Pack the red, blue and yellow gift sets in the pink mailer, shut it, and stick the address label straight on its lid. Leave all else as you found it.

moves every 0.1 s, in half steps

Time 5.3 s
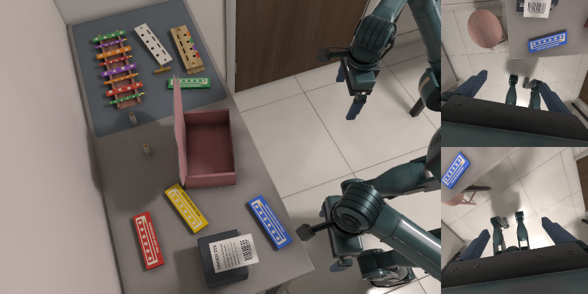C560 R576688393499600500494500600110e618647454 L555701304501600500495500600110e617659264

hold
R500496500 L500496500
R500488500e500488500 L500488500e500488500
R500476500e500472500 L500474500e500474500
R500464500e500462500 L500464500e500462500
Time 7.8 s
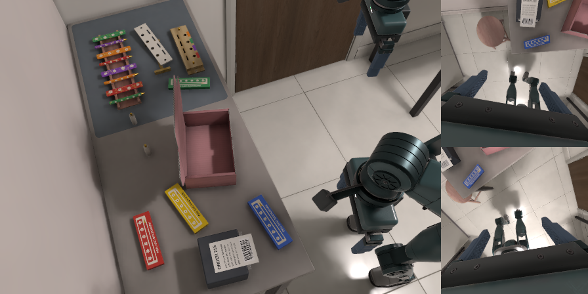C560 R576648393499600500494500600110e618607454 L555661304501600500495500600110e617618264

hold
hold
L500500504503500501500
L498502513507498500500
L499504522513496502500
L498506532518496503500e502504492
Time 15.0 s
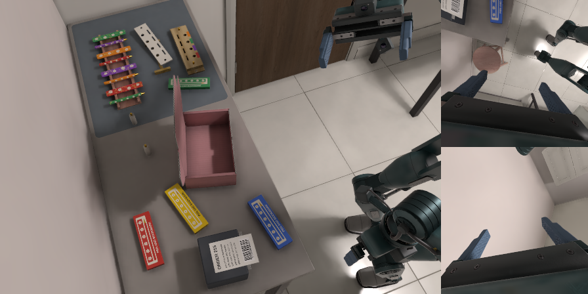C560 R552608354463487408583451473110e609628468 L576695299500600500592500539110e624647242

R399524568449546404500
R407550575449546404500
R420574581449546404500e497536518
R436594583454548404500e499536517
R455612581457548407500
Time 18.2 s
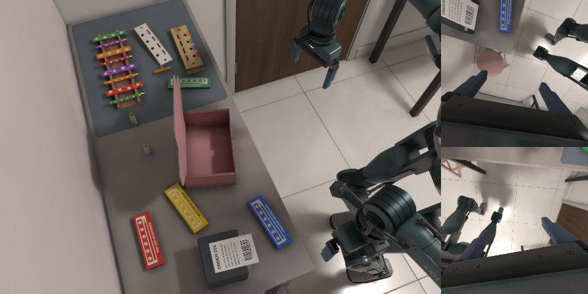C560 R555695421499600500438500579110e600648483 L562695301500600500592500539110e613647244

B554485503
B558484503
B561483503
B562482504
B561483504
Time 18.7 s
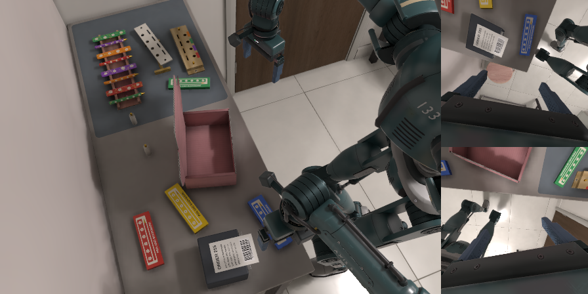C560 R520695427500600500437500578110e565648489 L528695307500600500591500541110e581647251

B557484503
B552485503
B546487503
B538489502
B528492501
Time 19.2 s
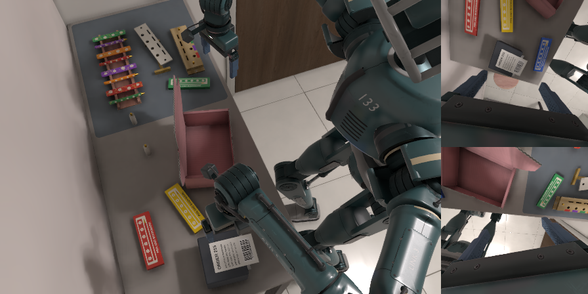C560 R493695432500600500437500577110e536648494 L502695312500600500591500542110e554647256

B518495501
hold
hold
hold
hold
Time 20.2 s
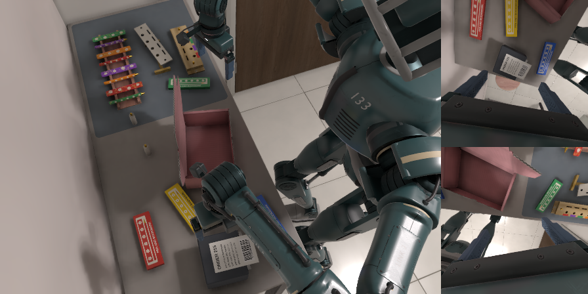C560 R492696429500600500433500574106e530648494 L497697313500600499591501541104e549647258

R524528432500472500460 L435546512500504504460
R530532419500468500460 L423552512499502505460
R534534414500466500466 L419554514497502507468
R533534412499464498500e452500440 L418556515497504507500e449514543
R533534412499464498500e452498433 L416556516497504507500
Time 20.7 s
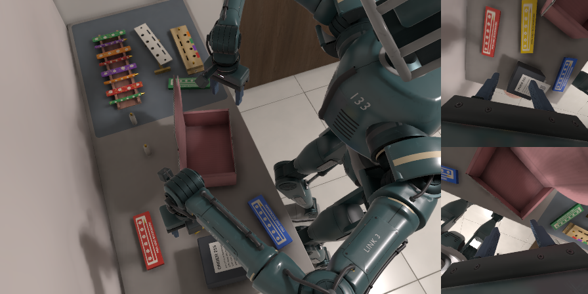C560 R501705406500600501413500549061e518649481 L475712316495600497592505538059e536651267

R534534414498464501500 L415554514500502507500
R534534414498464501500 L417556513500502507500
R534534414499466498500 L416556516498504508500
R532534413499466498500 L416556516498504508500
R532534413497464499500e472514412 L418554515497502507500
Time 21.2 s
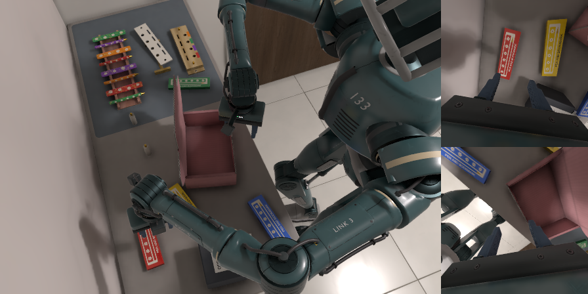C560 R510715381500600500401500517058e507652459 L452728320490599496593511536058e523660282

R533534415498464501500 L433544513499502505500
R533534415498464501500 L451532508499502505500
R533534412500464500500 L473516505
R534534414500466500500
R534534414497466499500
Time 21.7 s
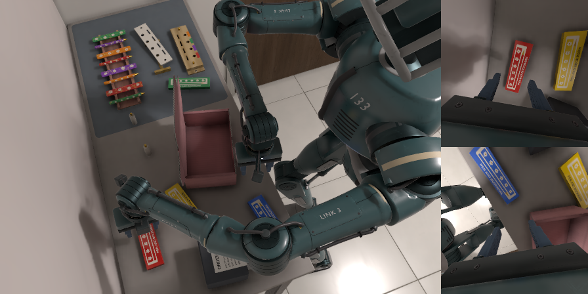C560 R520725357500600501402500482058e503658432 L443734322487599495593514535058e517666293

R533532412497464499500e511518409
R532534413500464500500 Le500494500
R532532418500466500500
R528526430498472501500
R518520449498480501500 L500502500
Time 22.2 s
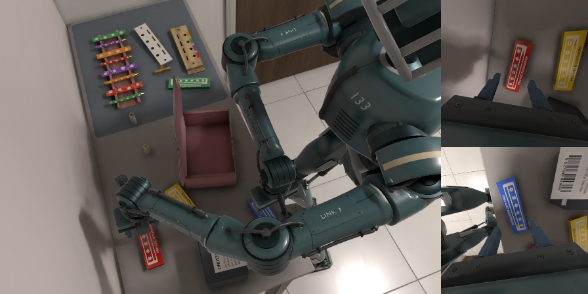C560 R528733336500600501412500453058e508663408 L444734321487599495593514535058e517665293

R510510473497490499500
hold
R500500500500500500500
hold
hold
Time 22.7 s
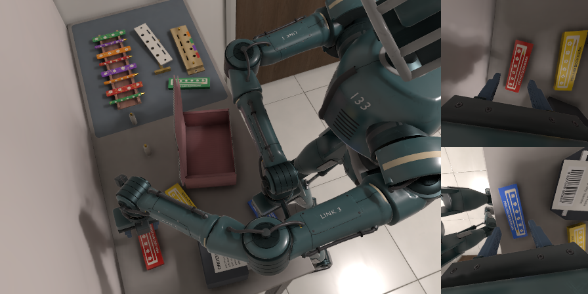C560 R529734333500600500413500451058e509665405 L443734321487599495593514535058e517665293

R502520499 L500520500
R503542498500498500500 L499544498
R503558498 L498562497
R502564496 L498566497
R503556498 L500558500
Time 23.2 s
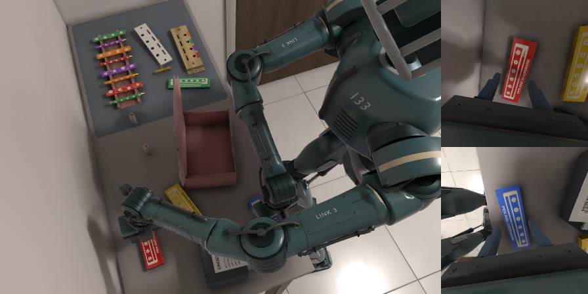C560 R530747333500600500413500450058e511672403 L443747321487599495593514535058e517672296

R502542499 L500544500
R500528500 L500530500
R500520500500498500497 L501520502500500500497
R500512500 L500512500500500500496
R500504500500500500497
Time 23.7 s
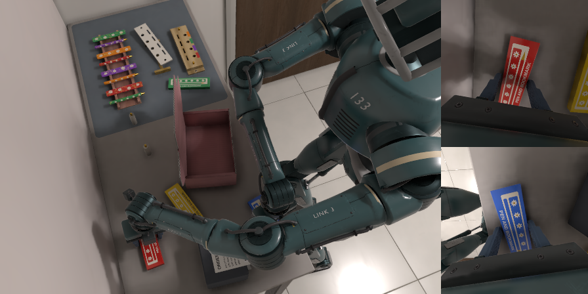C560 R530754333500600500414500449052e512676402 L443754321487599495593514535054e517677298

L500502500500500500497
R500500500500500500497
L500500500500500500497
R500500500500500500497
L500500500500500500497
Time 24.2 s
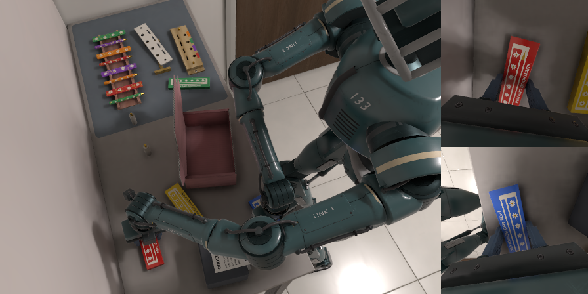C560 R530754333500600500414500449047e512676402 L443754321487599495593514535048e517677298

R500500500500500500497
hold
hold
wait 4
R500472500 L500470500e499476491
R500440500 L500440500e502462480
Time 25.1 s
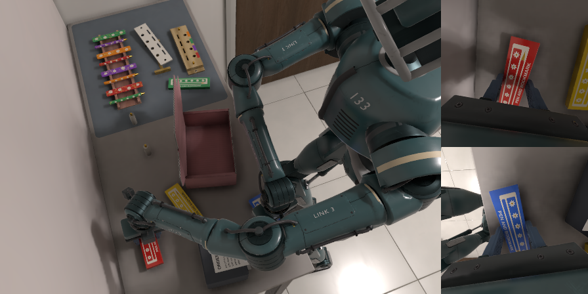C560 R530751333500600500414500449046e512675402 L443752321487599495593514535047e517675297

R500414500e489448509 L500416500500506500500e503452477
R494404506500502500500e488442514 L500408500500512500500e502448480
R476420531500508500500 L499424498500522500500
R459448560500514500500 L501452502500532500500
R443474579500518500500 L499472503500530500500
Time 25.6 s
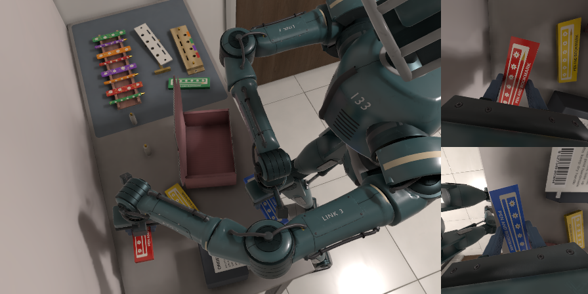C560 R523729342500600500410500456046e507662412 L443731321486599498598514516047e518664292

R438492587500518500500 L498480501500522500500
R437500589502520499500 L500490500500512500500
R437502589502520499500e491490590
R436502588500518500500e497488588
R438502587500518500500
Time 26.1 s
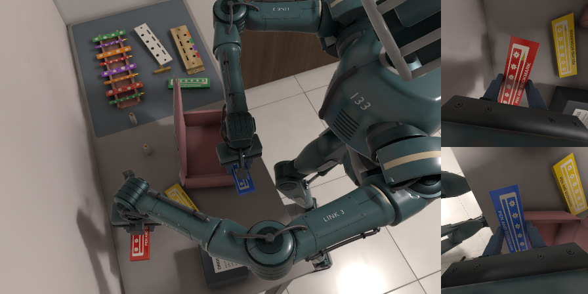C560 R505729366500600499404500473046e503660438 L443729321486599499599514509047e518663291

R437502589502520499500
R437502589502520499500
R439506588500518500500
R444518581501518502500
R464554552501512502500e510518532
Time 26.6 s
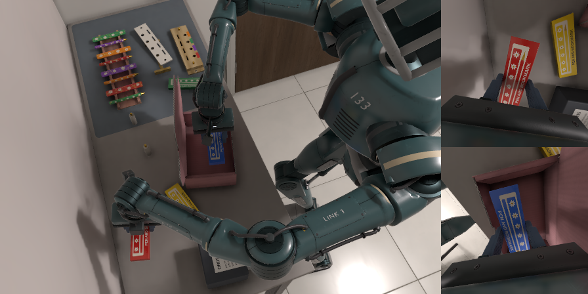C560 R489732389500600499400500491046e506661460 L443729321486599499599514509047e518663291

R485588521
R496590505
R500574500500500500500
R500548500
R500526500500500500512
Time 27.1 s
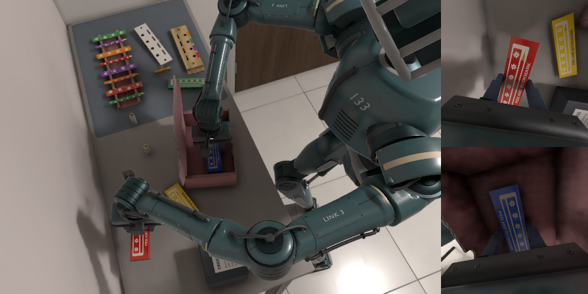C560 R488752391500600500400500491046e507671459 L443729321486599499599514509047e518663291

R502510499
R500502500
hold
hold
hold
R500472500 L527500502
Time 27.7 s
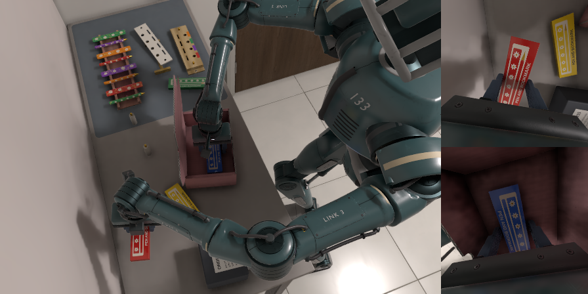C560 R488752391500600500400500491058e507672459 L444729321486599499599514509047e518663291

R500440500 L556500504501502497500
R500414500e500450512 L581498502e533484438
R498402508e500466507 L596500505500500496500e537480438
R499418540e504488514 L602500506e539486441
R499444575e530458569 L605500507500500496500e541494447
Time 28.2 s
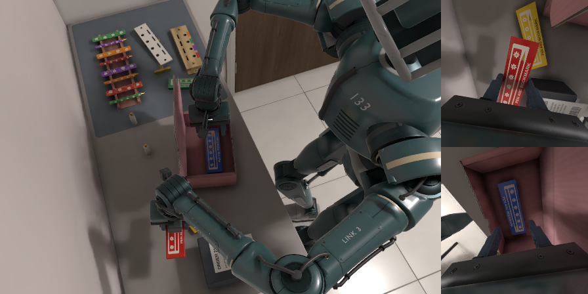C560 R487730396500600500400500491058e508664465 L468729323488599499599512508047e528660275

R497464600e543456584 L603498508501500495500e539490453
R499478606e551480584 L602500513501500495500
R498486609e557494582 L592502533501500495500
R498486609e563496577 L575500555501500495500
R497488607e566496570 L545500578499500494500
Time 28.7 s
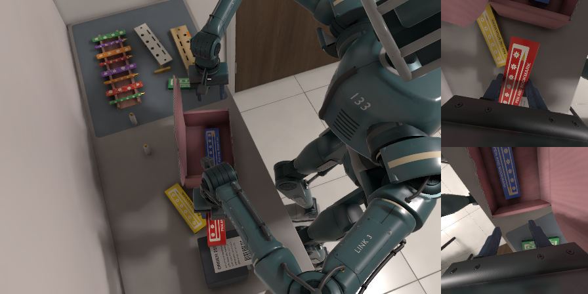C560 R487725423500600499400500491058e523657489 L491729330492600500599508508047e534658268

R498486604 L514500597499500494500
R496486586 L495500604
R497492565 L492502603502500496500
R497496534 L491500601502500496500e452502590
L489500602500500496500e459498590
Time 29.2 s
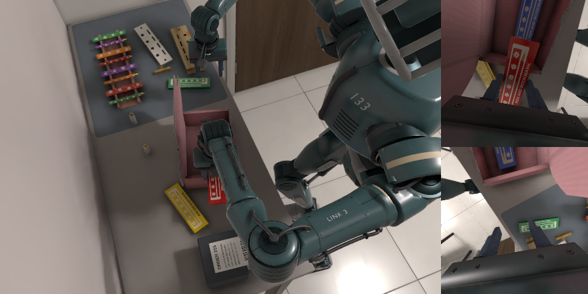C560 R486722444500600500400500491058e536657500 L491729361496600499600504508047e519659289

L489500602501500497500
L488500601501500497500
L488500601502500496500
L491510597
L494544567502500499500e494526571
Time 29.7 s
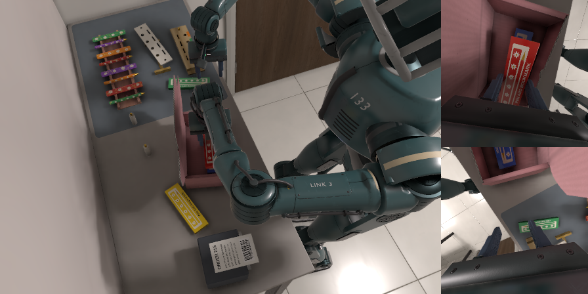C560 R486722444500600500400500491058e535657500 L488730386500600500600500508047e512663316

Re500500500 L496576535e499538545
L498580513
L499568503500500500500
L499542498
L499524498500500500511
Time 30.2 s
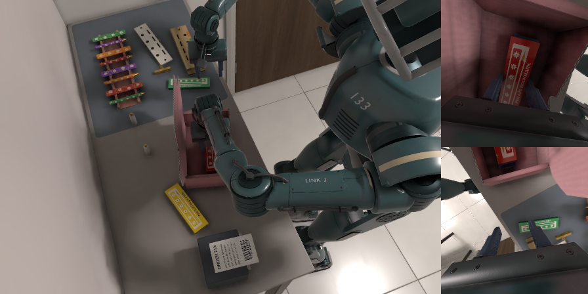C560 R486722444500600500400500491058e535657500 L488748391500600500600500508047e512672323

hold
L500502500
hold
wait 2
L500474500
L502446499
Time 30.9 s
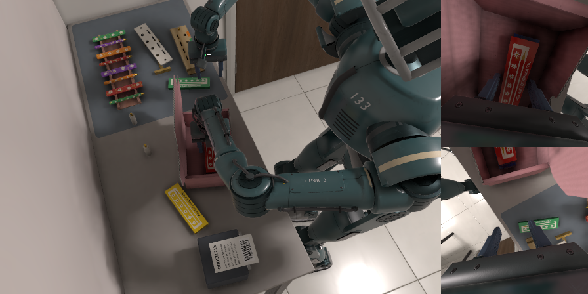C560 R486722444500600500400500491058e535657500 L488747391500600500600500508058e512672323

L501424495501498502500
L501414486503496501500e497446472
L505434455505488501500
L509466422508480502500
L511488407510476501500
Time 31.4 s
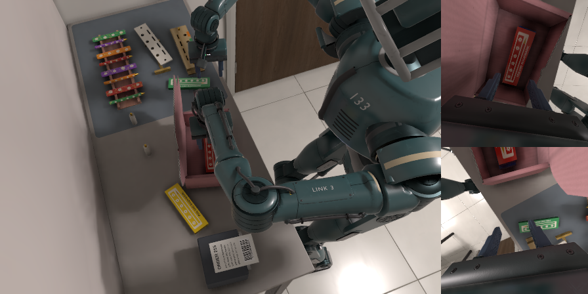C560 R486722444500600500400500491058e536658500 L489730381498600504598501517058e513662309

L512498404510476501500
L512502404511476503500
L507502403511474503500e547496397
L491502405511474503500
L473502409509474504500
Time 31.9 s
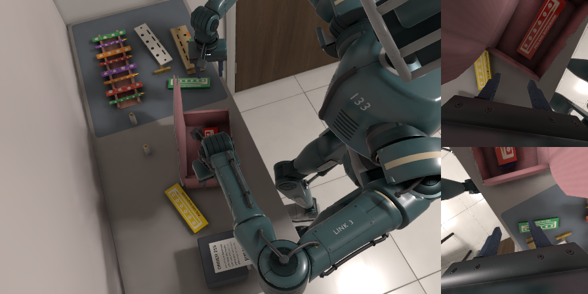C560 R486722444500600500400500491058e535657500 L490729354493599514591501541058e525662279

L453506419509474504500
L438508428509476504500
L443508444507480503500
L456506461505484504500
L474502481
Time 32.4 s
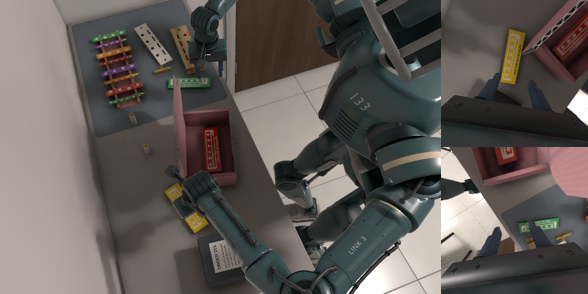C560 R486722444500600500400500491058e535658500 L477731336486597519581500559058e533665270

L491500494
L500500500500500500500
hold
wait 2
L498522501
L497548502e494518509
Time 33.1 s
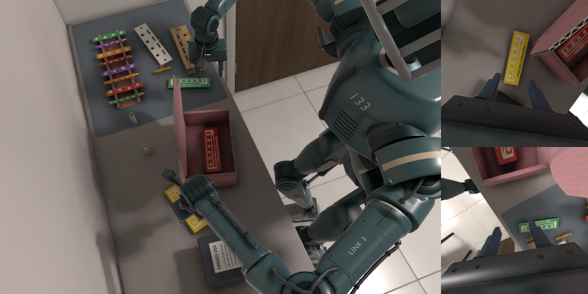C560 R486722444500600500400500491058e535658500 L476733336486597519580500560058e532666270

R500500500 L498570504e491524512
L498578504e495532510
L498568501e496532509
L498548501e496524509
L500532500e497514507
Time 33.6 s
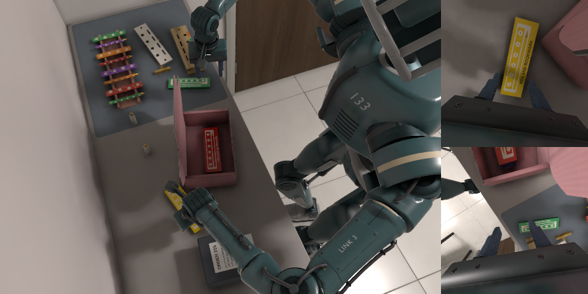C560 R486722444500600500400500491058e535657500 L475751336486597519580500560058e531673273

L502524499500500500497
L500512500
L500504500
L500502500500500500497
hold
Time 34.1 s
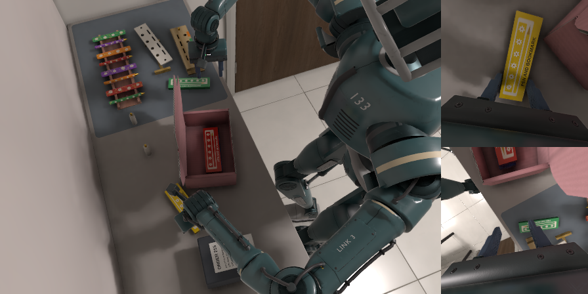C560 R486722444500600500400500491058e536657500 L475754336486597519580500560052e530675273

L500500500500500500497
hold
L500498500500500500497
hold
hold
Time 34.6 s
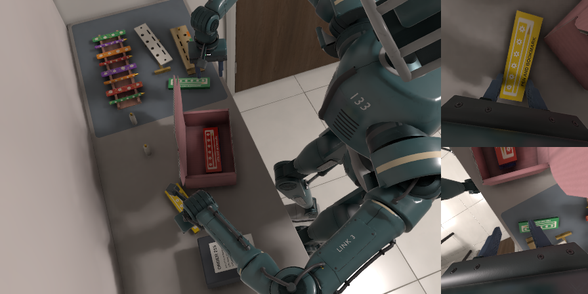C560 R486722444500600500400500491058e536657500 L475754336486597519580500560046e530675273

L500500500500500500497
hold
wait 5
L497482495500496500500
L490462487500494500500
L486444480501492502500
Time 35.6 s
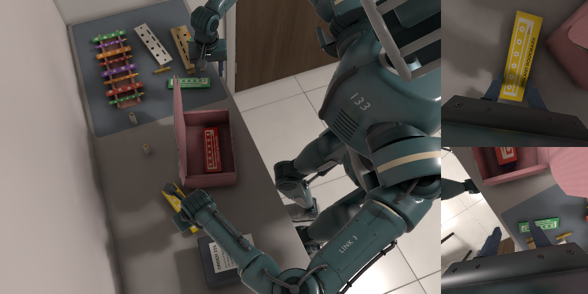C560 R486722444500600500400500491058e535657500 L474750335485597519579500561046e531673272

L484436474500488500500
L483430475500488500500
L486432473500488500500e511464484
L504438467500490500500
L525448459500490500500
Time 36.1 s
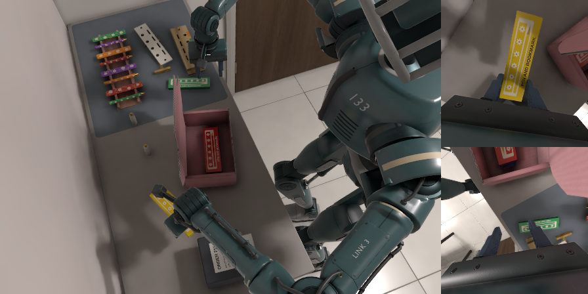C560 R486722444500600500400500491058e536658500 L472730326483597517571500570046e535665267

L554472458
L578496462
L588506491
L588506526e530496480
L572502561499504498500
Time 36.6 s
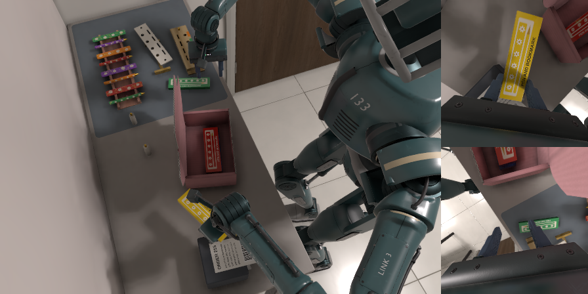C560 R486722444500600500400500491058e536658500 L494729325482597517570500571046e548663256

L552498586499512498500
L523500596499524498500
L497500595500532500500
L484500594502536499500e432498565
L479500590502538499500
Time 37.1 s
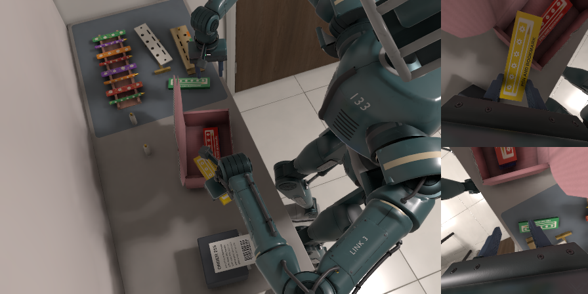C560 R486722444500600500400500491058e535657500 L496729351488597521587500550046e533663269

L477500589500538500500
L478500588500538500500
L478500588500538500500
L479504585501536502500
L483528573501530502500e470518570
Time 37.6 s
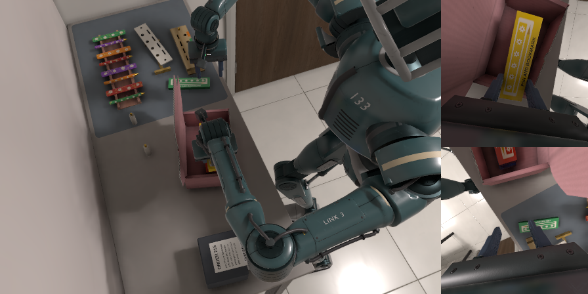C560 R486722444500600500400500491058e535657500 L490729373495597523598500519046e519665290

L486554555500524500500e480528556
L493568530e492534533
L498568508503504501500e500534512
L499548498
L499524498500500500512
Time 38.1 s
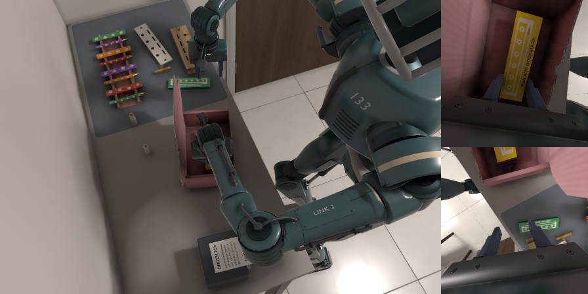C560 R486722444500600500400500491058e535657500 L489745380498597524600500508046e516673299

L500510500
hold
L500500500
hold
hold
L500480500
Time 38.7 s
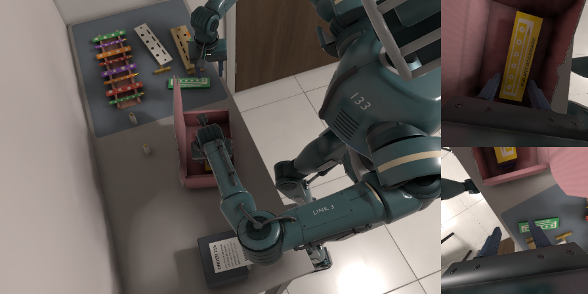C560 R486722444500600500400500491058e535657500 L489746380499597524600499508058e516674300

L500456500
L501438502
L502430508
L501440529
L506456552500500500500
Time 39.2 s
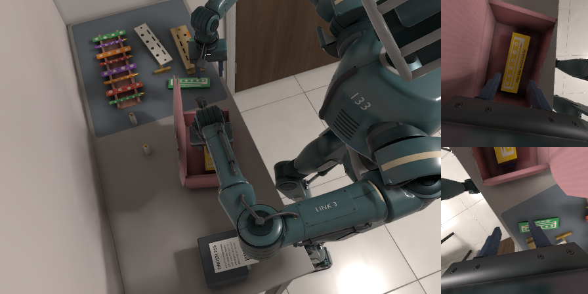C560 R486722444500600500400500491058e535657500 L489730385498597524600500508058e515667300

L505476555e486482550
L504488545
L503496524
L500498507
hold
hold
